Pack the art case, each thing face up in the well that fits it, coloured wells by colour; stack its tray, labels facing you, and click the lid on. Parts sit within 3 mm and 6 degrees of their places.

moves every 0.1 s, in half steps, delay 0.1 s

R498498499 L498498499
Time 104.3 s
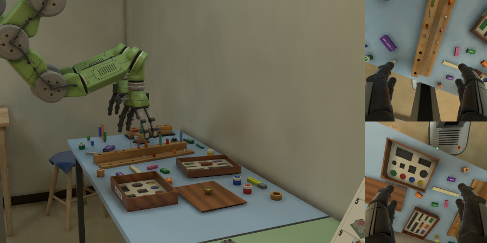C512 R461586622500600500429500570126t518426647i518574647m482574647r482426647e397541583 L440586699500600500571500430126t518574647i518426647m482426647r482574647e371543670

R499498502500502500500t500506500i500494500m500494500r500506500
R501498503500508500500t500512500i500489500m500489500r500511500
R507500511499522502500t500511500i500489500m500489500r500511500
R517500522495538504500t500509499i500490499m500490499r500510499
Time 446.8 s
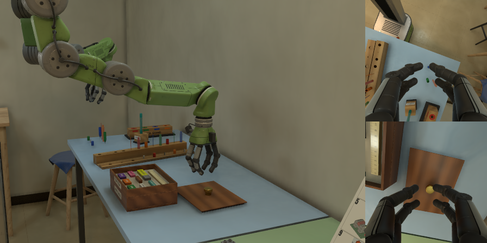C512 R521616601499600499584501555028t518478647i518522647m482522647r482478646e455532571 L397579751473595484434494575011t518513647i518486647m482474647r482528647e387524688

R509522497500518498500
R500508498500508498500
R498502498
hold
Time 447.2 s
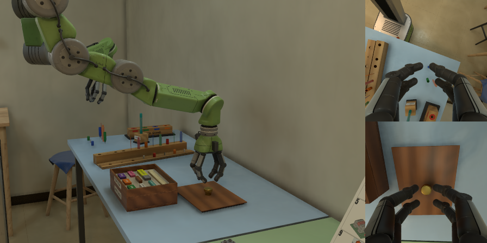C512 R524621601500600499590501543028t518478647i518522647m482522647r482478646e457531572 L397579751473595484434494575011t518513647i518486647m482474647r482528647e387524688

hold
hold
R500508498
R501518496
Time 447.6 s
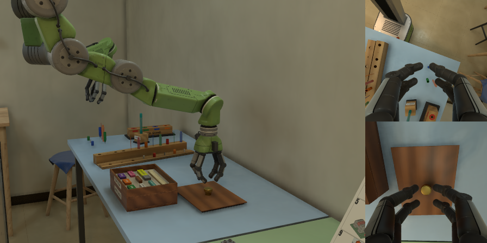C512 R524621601500600499590500543028t518478647i518522647m482522647r482478646e457532572 L397579751473595484434494575011t518513647i518486647m482474647r482528647e387524688

R499536492
R499550492
R499544494
R501526496
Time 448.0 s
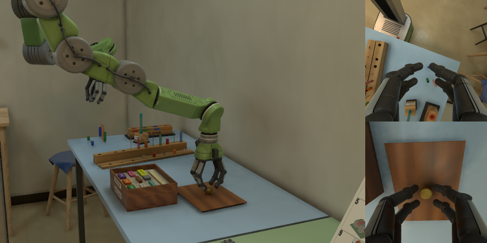C512 R524630600500600499590501543028t518478647i518522647m482522647r482478646e461532573 L397579751473595484434494575011t518513647i518486647m482474647r482528647e387524688

R498510498
hold
hold
hold
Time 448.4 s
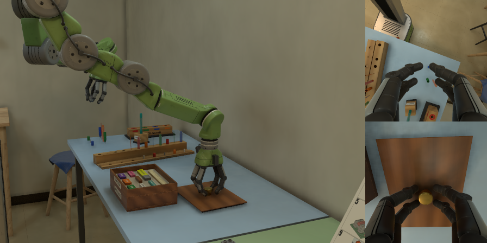C512 R524632600500600499590500543028t518478647i518522647m482522647r482478646e462532573 L397579751473595484434494575011t518513647i518486647m482474647r482528647e387524688

Rt500503500i500497500m500497500r500502500
Rt500505500i500495500m500495500r500505500
Rt500505500m500495500
Rt500505500i500495500m500495500r500505500
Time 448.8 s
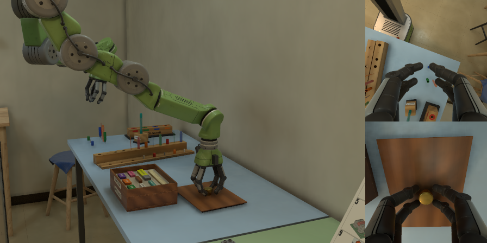C512 R524632600500600499590500543021t518482647i518519647m482519647r482481647e462532573 L397579751473595484434494575011t518513647i518486647m482474647r482528647e387524688

Rt500505500i500495500m500495500r500505500
Rt500505500i500495500m500495500r500505500
Rt500505500i500495500m500495500r500505500
Rt500505500i500495500m500495500r500505500
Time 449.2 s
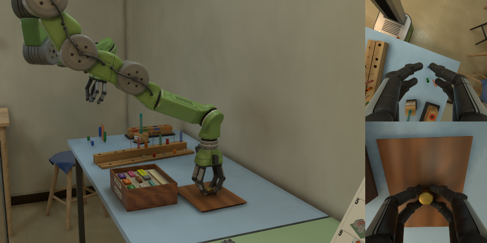C512 R524632600500600499590500543009t518488647i518513647m482514647r482486647e462532573 L397579751473595484434494575011t518513647i518486647m482474647r482528647e387524688

Rt500505500i500495500m500499500r500500499
Rt500506500i500495500r500499500
Ri500494499
Rt500503498i500496498m500494498r500505499
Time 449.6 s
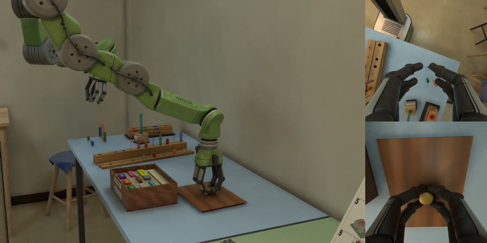C512 R524632600500600499590500543001t519492648i518509647m482513647r482486647e462532573 L397579751473595484434494575011t518513647i518486647m482474647r482528647e387524688

Rt500506496i500491495m500488495r500511496
Rt500509495i500488494m500485494r500515494
Rt500508496i500490495m500488495r500512495
hold
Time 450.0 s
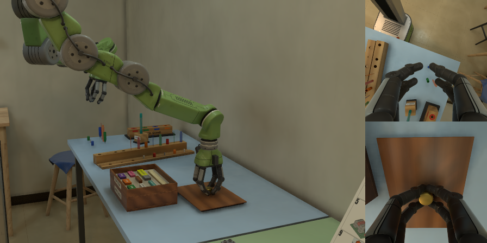C512 R524632600500600499590500543000t519494646i518507646m482508646r482491645e462532573 L397579751473595484434494575011t518513647i518486647m482474647r482528647e387524688

Rt499506497i500491496r500508497
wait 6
R499492506
R497484518
R492468541
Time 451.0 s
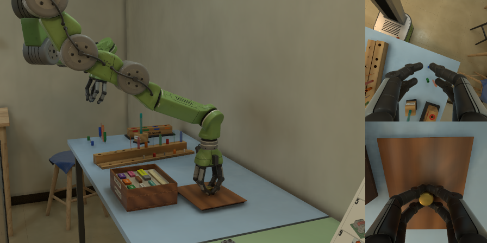C512 R524631601500600499590500543000t519494646i518507646m482507645r482492645e462532574 L397579751473595484434494575011t518513647i518486647m482474647r482528647e387524688

R484450564502502500500
R470430578t499507497i500489495m500490496r500509496
R452420578502504500500t499508496i500488494m500489495r500510495
R430424562t499509496i500487494m500488495r500512495
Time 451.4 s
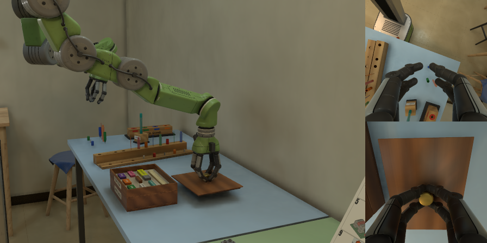C512 R520620615500600500591500542000t519494646i518506646m482507645r482492645e455529579 L397579751473595484434494575011t518513647i518486647m482474647r482528647e387524688

R417436542502502502500
R412456519502502502500
R420476504i500487494e441514479
R446490496502502502500
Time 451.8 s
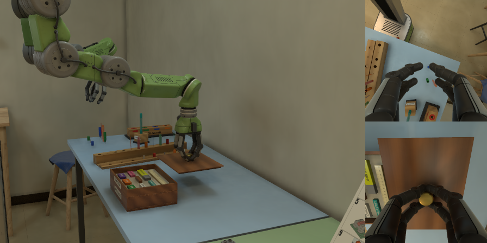C512 R503608623500600501591499540000t519494646i518506646m482507645r482492645e441530576 L396579751473595484434494575011t518513647i518486647m482474647r482528647e387524688

R472498496
R490500498
R494500497
hold
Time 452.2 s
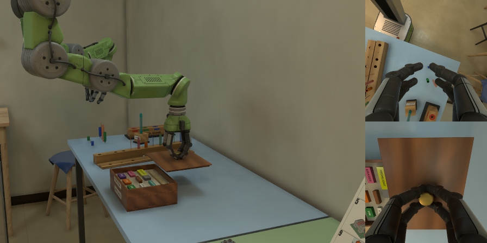C512 R497608623500600502592500540000t519494646i518506646m482507645r482493645e438531574 L397579751473595484434494575011t518513647i518486647m482474647r482528647e387524688

hold
hold
hold
hold
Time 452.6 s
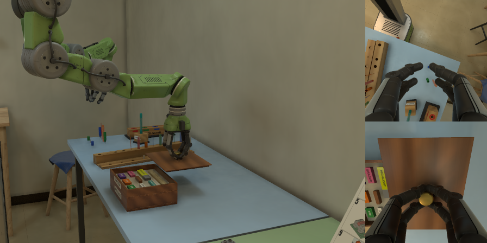C512 R497608623500600502592500540000t519494646i518506646m482507645r482493645e438531574 L397579751473595484434494575011t518513647i518486647m482474647r482528647e387524688

R501500496
hold
hold
hold
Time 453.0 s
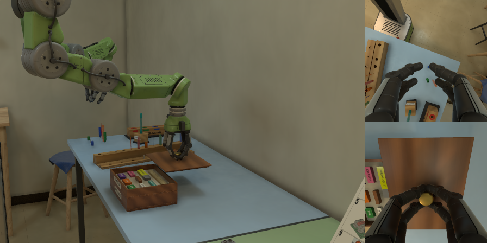C512 R497608623499600501592500540000t519494646i518506646m482507645r482493645e438531574 L397579751473595484434494575011t518513647i518486647m482474647r482528647e387524688

R493496495
R487496490
R473498478
R457498467500500498500
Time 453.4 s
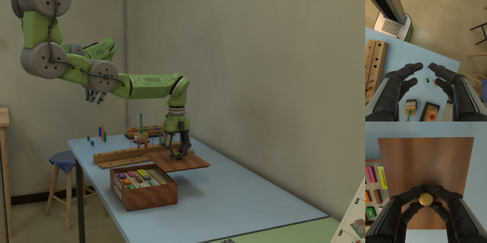C512 R495608621500600502592500540000t519494646i518506646m482507645r482493645e435532572 L397579751473595484434494575011t518513647i518486647m482474647r482528647e387524688

R440498454
R430496445500500498500
R424498442500500498500
R426498444500500498500
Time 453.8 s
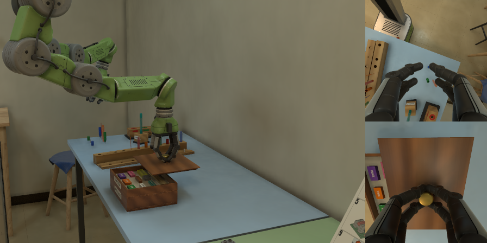C512 R480608610502600502592498540000t519494646i518506646m482507645r482493645e420534560 L397579751473595484434494575011t518513647i518486647m482474647r482528647e387524688

R435500451500500498500
R450500460
R467504475
R484506487
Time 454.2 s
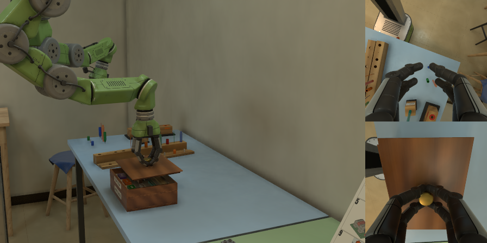C512 R470608603503600502592496540000t519494646i518506646m482507645r482493645e410533551 L396579751473595484434494575011t518513647i518486647m482474647r482528647e387524688

R495504495
hold
hold
hold
